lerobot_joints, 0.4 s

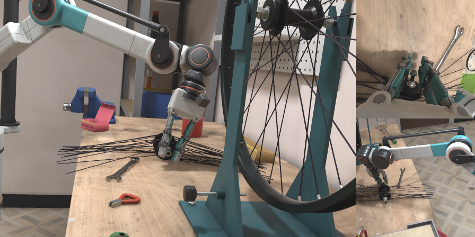R joints -15 54 106 -18 99 -118, 795 122 42, -8 -33 -94, -74 -61 28, 23. Torso joints 18. Camera 1302 -673 275, -52 84 -15, 84 54 10
{"j1.pos": -14.6, "j2.pos": 54.1, "j3.pos": 106.1, "j4.pos": -17.6, "j5.pos": 98.9, "j6.pos": -118.2, "grip.pos": 19, "t1.pos": 18.3}

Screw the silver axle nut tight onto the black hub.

{"j1.pos": -9.0, "j2.pos": 36.1, "j3.pos": 122.2, "j4.pos": -0.7, "j5.pos": 67.7, "j6.pos": -118.6, "grip.pos": 19, "t1.pos": 18.2}
